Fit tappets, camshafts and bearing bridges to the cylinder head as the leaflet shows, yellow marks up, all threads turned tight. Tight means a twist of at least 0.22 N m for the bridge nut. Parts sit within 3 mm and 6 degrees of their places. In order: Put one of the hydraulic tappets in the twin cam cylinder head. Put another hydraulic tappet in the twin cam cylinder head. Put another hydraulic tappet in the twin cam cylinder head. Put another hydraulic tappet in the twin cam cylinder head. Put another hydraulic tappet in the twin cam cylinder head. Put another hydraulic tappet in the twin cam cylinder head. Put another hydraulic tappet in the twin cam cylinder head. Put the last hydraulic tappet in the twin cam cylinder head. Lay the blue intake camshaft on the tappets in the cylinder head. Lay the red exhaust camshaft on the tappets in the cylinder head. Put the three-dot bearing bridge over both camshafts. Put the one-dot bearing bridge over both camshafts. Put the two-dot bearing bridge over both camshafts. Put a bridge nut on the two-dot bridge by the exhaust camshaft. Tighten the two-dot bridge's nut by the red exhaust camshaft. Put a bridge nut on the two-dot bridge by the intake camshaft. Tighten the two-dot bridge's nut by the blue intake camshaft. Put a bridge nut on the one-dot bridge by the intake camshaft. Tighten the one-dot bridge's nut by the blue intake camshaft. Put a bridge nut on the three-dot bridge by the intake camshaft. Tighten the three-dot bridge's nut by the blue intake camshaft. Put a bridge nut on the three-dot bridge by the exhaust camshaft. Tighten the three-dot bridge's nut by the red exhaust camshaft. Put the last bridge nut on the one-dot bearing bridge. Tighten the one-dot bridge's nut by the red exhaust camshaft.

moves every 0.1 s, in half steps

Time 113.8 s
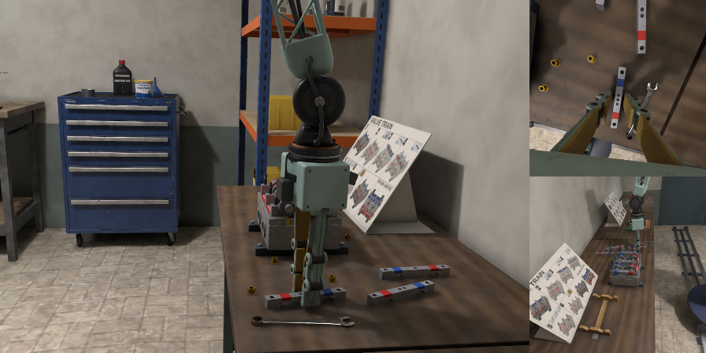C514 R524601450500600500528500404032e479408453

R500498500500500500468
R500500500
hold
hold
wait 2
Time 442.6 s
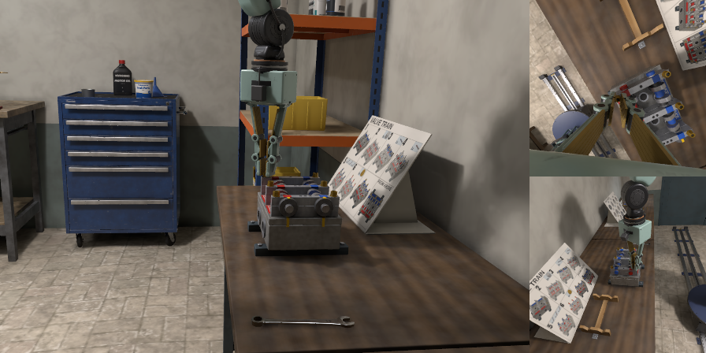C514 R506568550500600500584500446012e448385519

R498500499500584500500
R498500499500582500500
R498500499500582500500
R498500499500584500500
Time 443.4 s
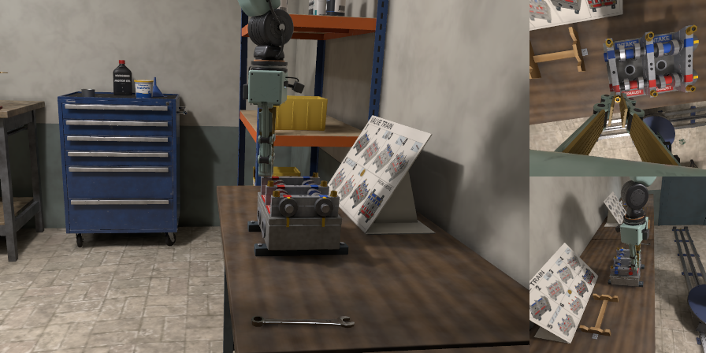C514 R506568550501600500476500403012e448385519

R498500499502584501500
R498500499500584500500
R500500500500584500500
R500500500500582500500
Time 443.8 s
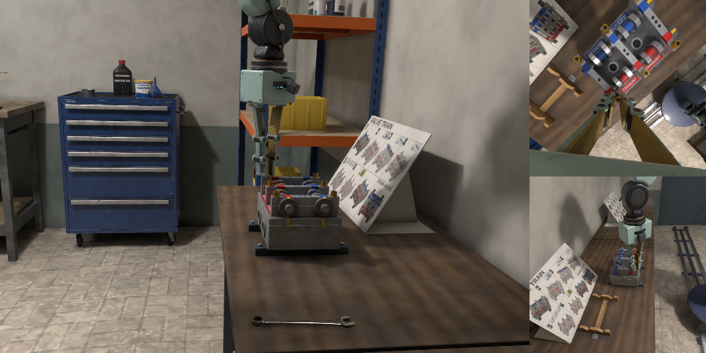C514 R506568550501600500424500435012e448385519

R500500500502582501500
R500500500500584500500
R500500500500584500500
R500500500500582500500
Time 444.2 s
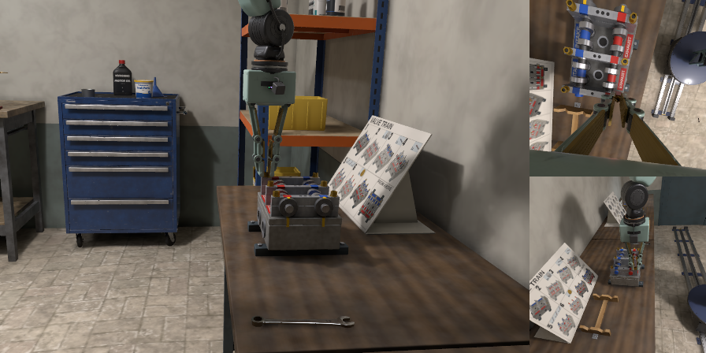C514 R506568550500600500400500491012e448385519

R500500500500582500500
R500500500500584500500
R500500500500584500500
R500500500500584500500
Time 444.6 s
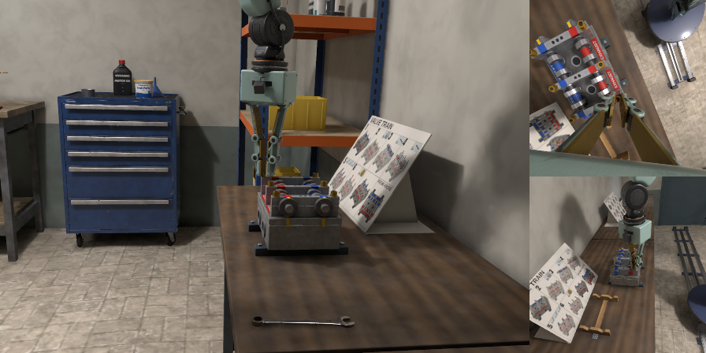C514 R506568550500600500414500551012e448385519

R500500500500572500500
R500500500500542500500
hold
hold
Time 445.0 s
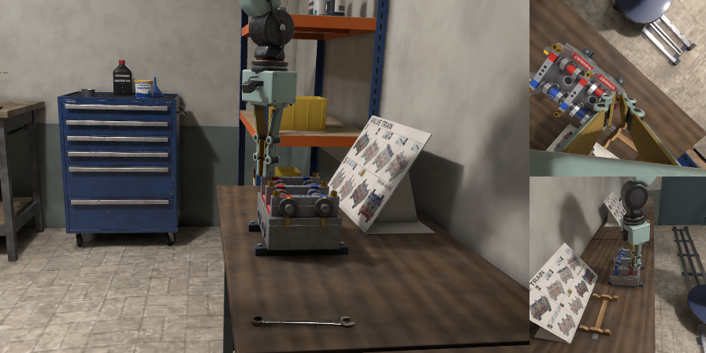C514 R506568550500600500436500577012e448385519

R500500500500500500510
R500500500500500500508
hold
hold
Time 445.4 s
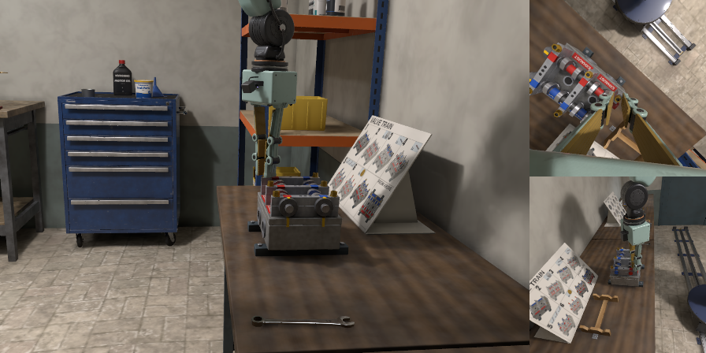C514 R506568550500600500436500577021e448385519

hold
R500500500500476500500
R500500500500442500500
R500500500500420500500
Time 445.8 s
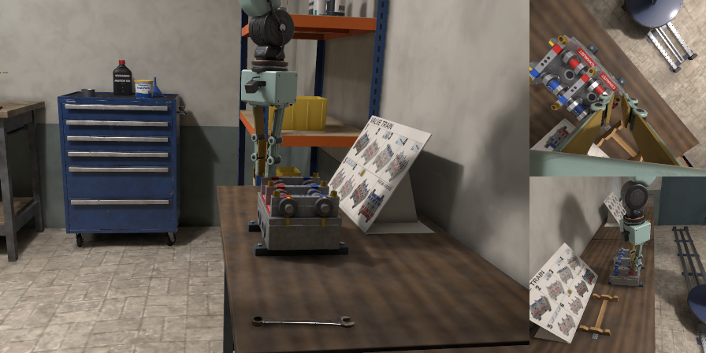C514 R506568550500600500422500563020e448385519

R500500500500416500500
R500500500500416500500
R500500500500416500500
R500500500500416500500
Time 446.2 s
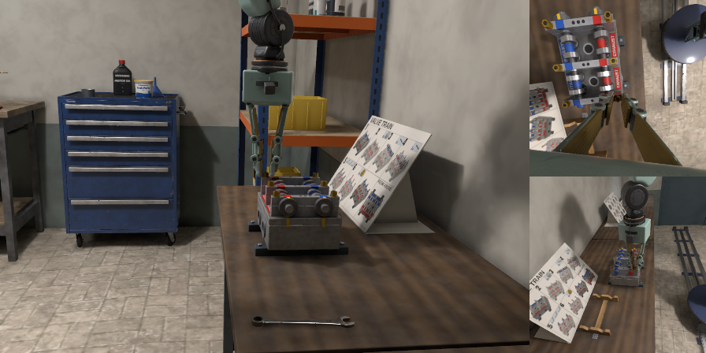C514 R506568550500600500400500505020e448385519

R500500500500416500500
R500500500500418500500
R500500500500418500500
R500500500500416500500
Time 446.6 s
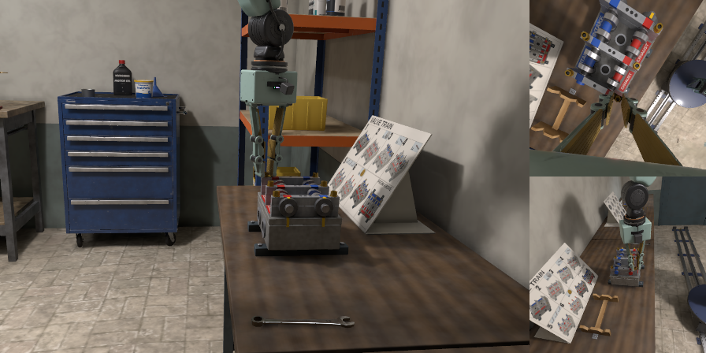C514 R506568550500600500412500453020e448385519

R500500500500416500500
R500500500500416500500
R500500500500416500500
R500500500500416500500
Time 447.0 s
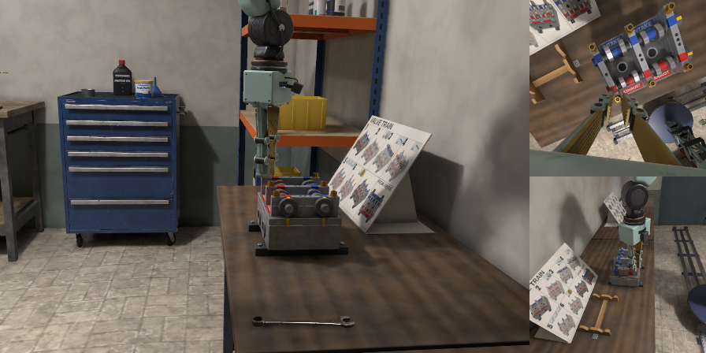C514 R506568550500600500463500407020e448385519

R500500500500418500500
R500500500499418502500
R500500500499416502500
R500500500500416500500
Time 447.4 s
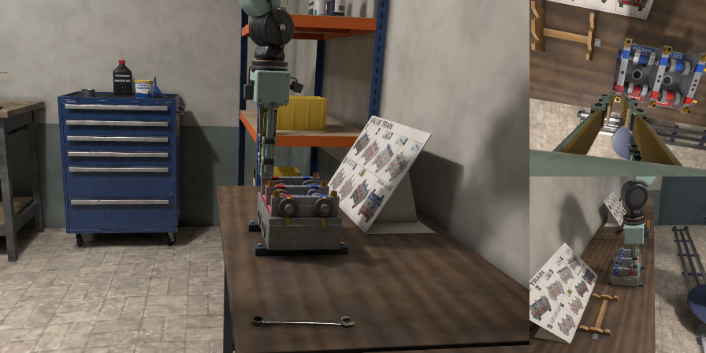C514 R506568550500600500524500403020e448385519

R500500500500416500500
R500500500500418500500
R500500500500416500500
R498500499500416500500
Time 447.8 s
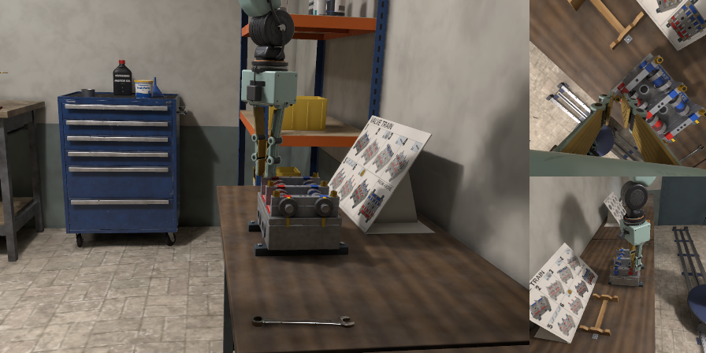C514 R506568550500600500576500435020e448385519

R500500500500416500500
R500500500500418500500
R500500500500416500500
R500500500500418500500
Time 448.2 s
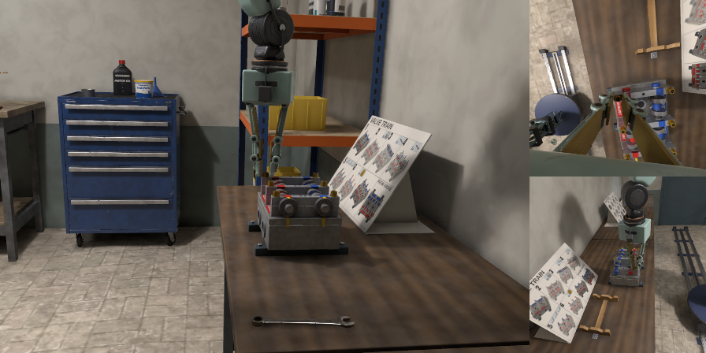C514 R506568550500600500599500483020e448385519

R500500500500442500500
R500500500500474500500
hold
R500500500500502500480
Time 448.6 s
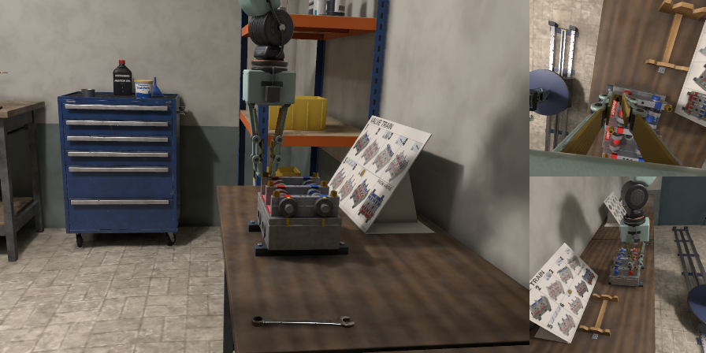C514 R506568550500600500598500518021e448385519

R500500500500502500500
hold
hold
hold
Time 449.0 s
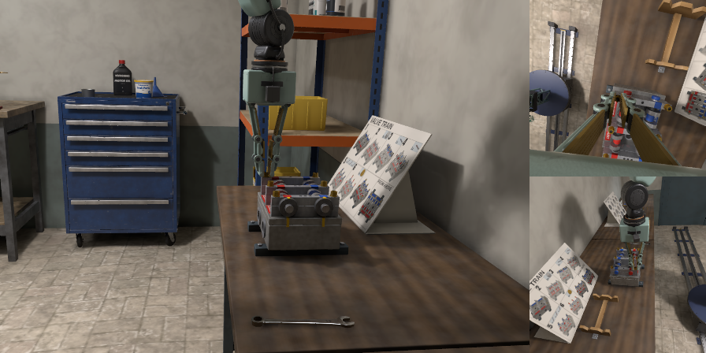C514 R506568550500600500599500517012e448385519

R500500500500524500500
R500500500500556500500
R500500500500576500500
R500500500500582500500
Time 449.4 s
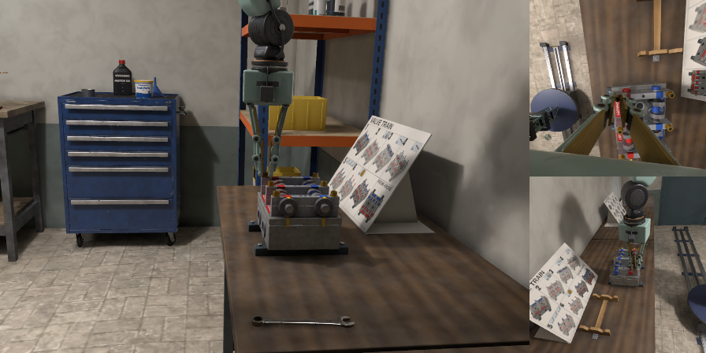C514 R506568550500600500599500483012e448385519

R500500500500582500500
R500500500500582500500
R500500500500582500500
R500500500500582500500
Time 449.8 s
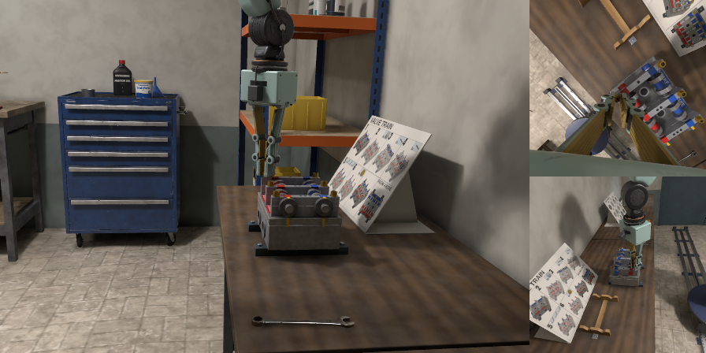C514 R506568550500600500571500430012e448385519

R500500500500580500500
R500500500500580500500
R500500500500582500500
R500500500500582500500
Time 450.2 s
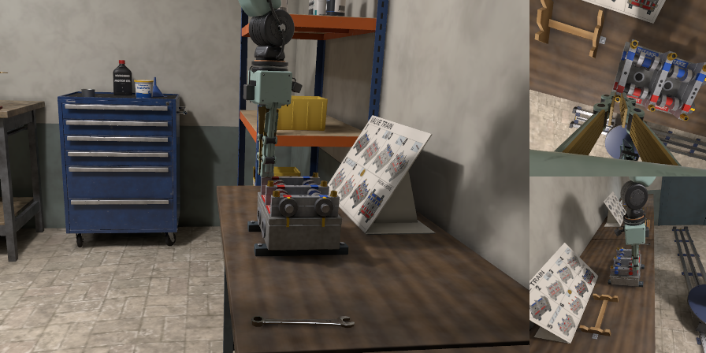C514 R506568550500600500519500402012e448385519

R500500500500580500500
R500500500500580500500
R500500500500582500500
R500500500500582500500
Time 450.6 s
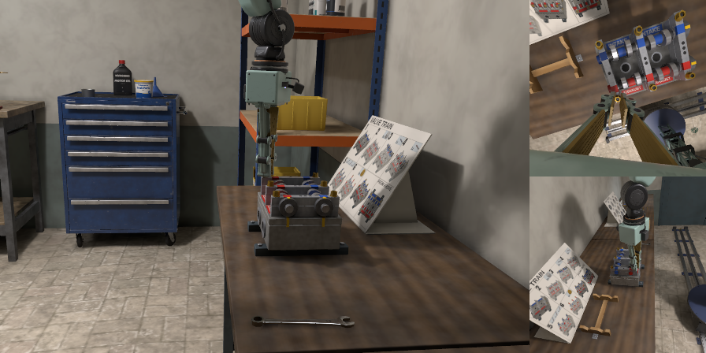C514 R506568550500600500460500409012e448385519

R500500500500580500500
R500500500500580500500
R500500500500580500500
R500504500500568500500
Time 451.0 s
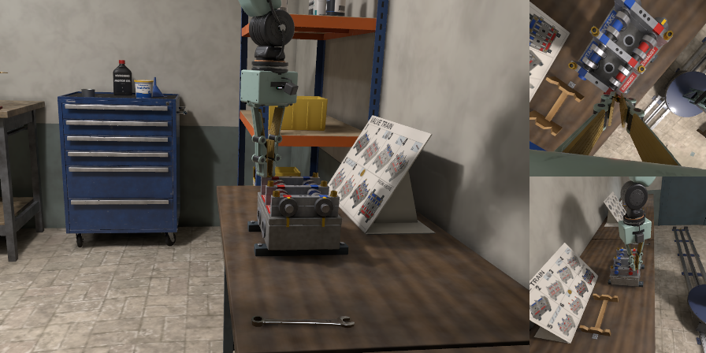C514 R506568550500600500415500447012e448385519

R500506500500550500500
R500510500500540500500
R500514500500538500500
R500518500500536500500
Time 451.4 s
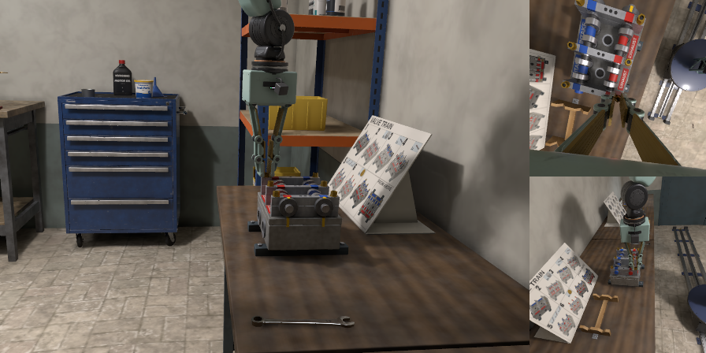C514 R506568550500600500402500478012e448385519

R500522500500536500500
R500524500500538500500
R500522500500538500500
R500520500500538500500
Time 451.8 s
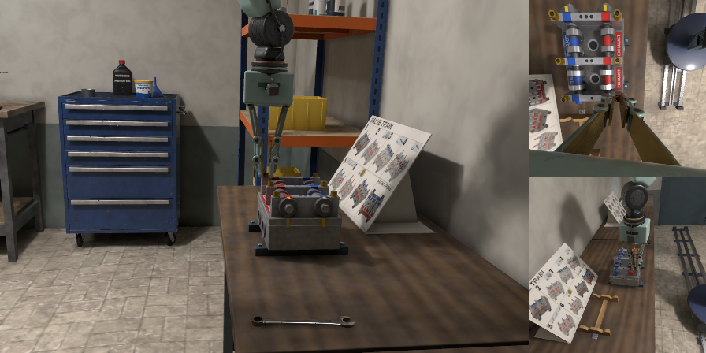C514 R506568550500600500400500503012e448386519

R500520500500538500500
R500520500499538502500
R500520500499540502500
R500520500500540500500
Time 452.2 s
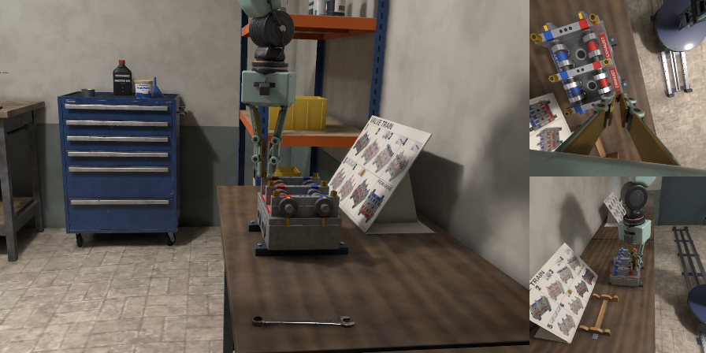C514 R506568550500600500404500530012e448386519

R498520499501540498500
R498520499500540500500
R500520500499540502500
R500520500499528502500
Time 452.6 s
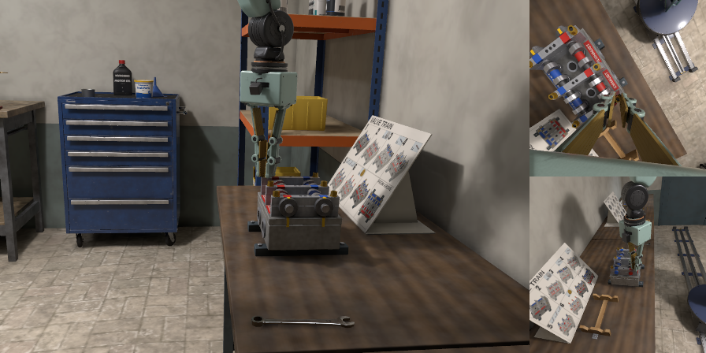C514 R506568550500600500418500558013e448386519

hold
hold
R498510499
R498502499500502500510
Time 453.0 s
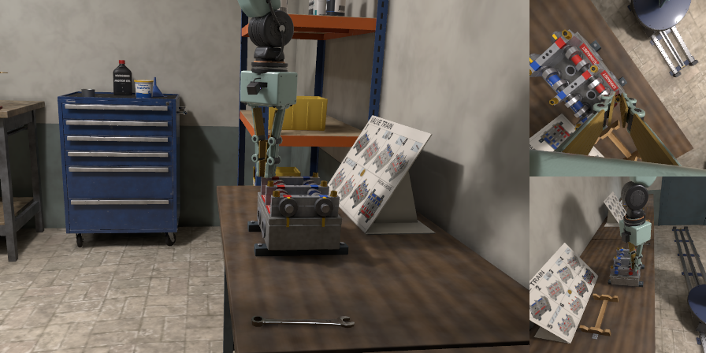C514 R506568550500600500422500562014e448385519

R498500499
hold
hold
hold
hold
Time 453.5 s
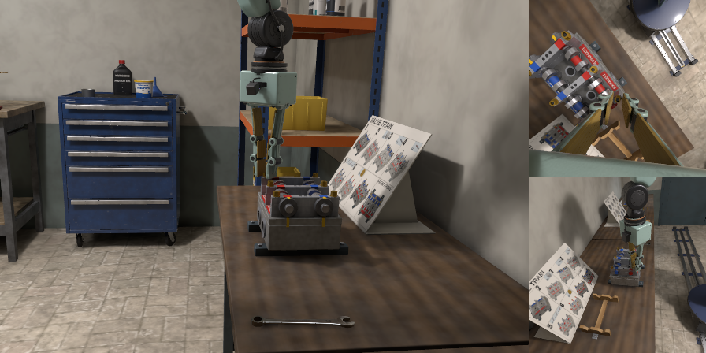C514 R506568550500600500422500563024e448385519

R500490500
R501478498500498500500
R506452492500494500500
R513428485499490502540
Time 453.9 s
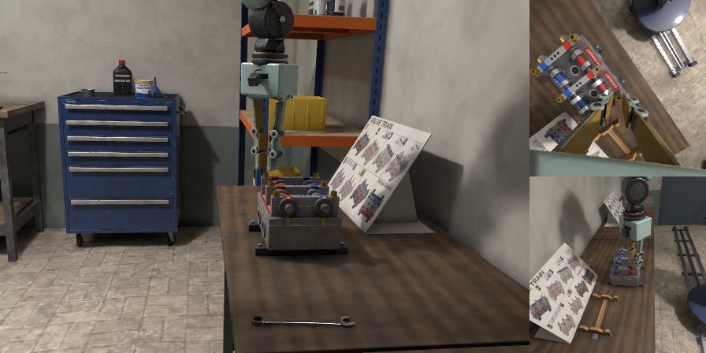C514 R507561549501600500420500560024e446382517

R520410472499484502540
R529408464500478500540
R537412453500472500540
R541416446499468502540
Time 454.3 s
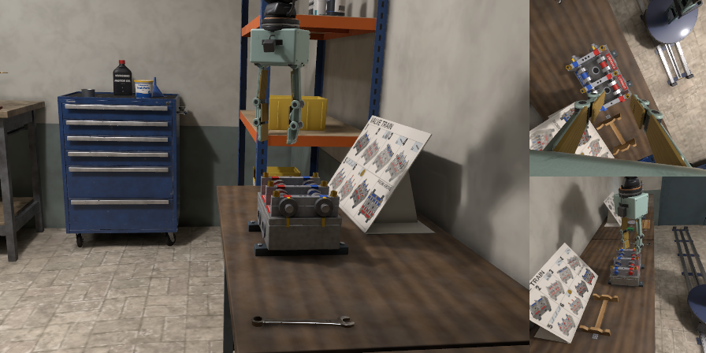C514 R513542540501600501411501545073e439372507

R544432443499466502540
R543452444499466502540
R539474449497470500540
R533490457497474500540
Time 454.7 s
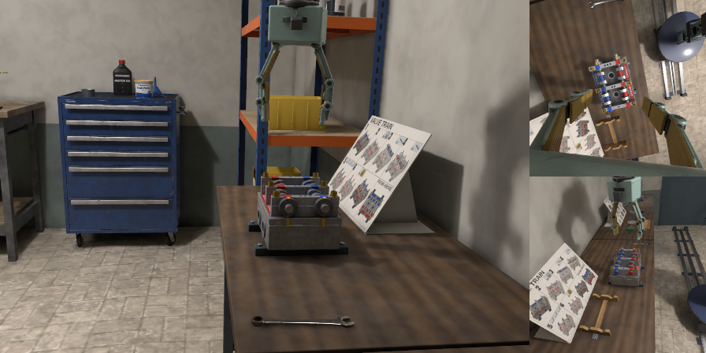C514 R521533529500600501403500524130e439369498

R522500469497482500528
R516504482498490499500
R506508492498496499500
R502514497498498499500
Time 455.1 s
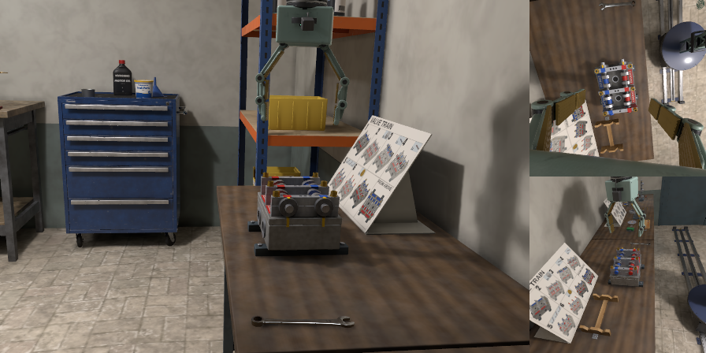C514 R524534526500600500401500516151e442370496

R501514498
R500508500
hold
R500502500
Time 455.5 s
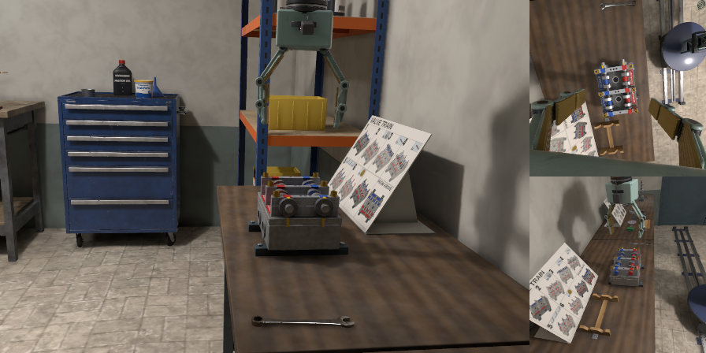C514 R524535526500600500401500516151e442371497

hold
hold
hold
hold
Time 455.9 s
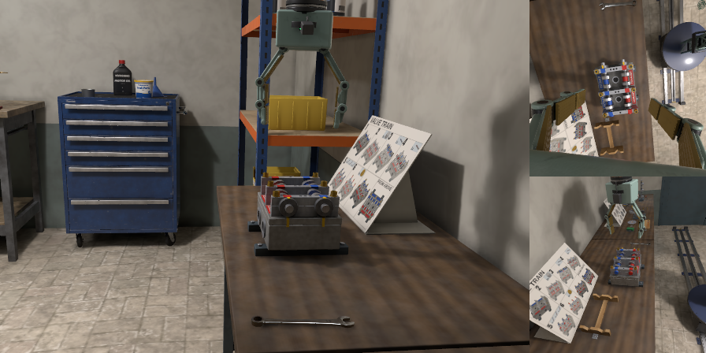C514 R524535526500600500401500516151e442371497

hold
hold
hold
hold
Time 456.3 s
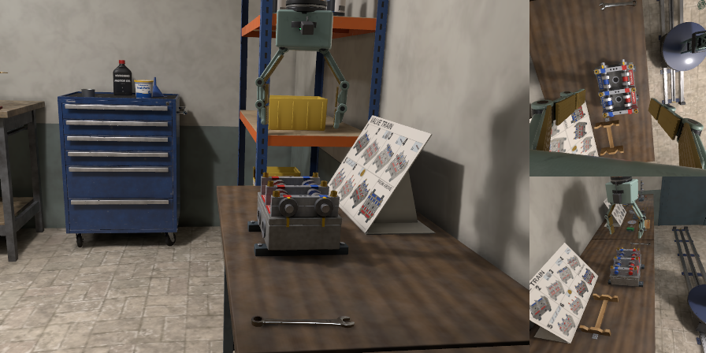C514 R524535526500600500401500516151e442371497

done
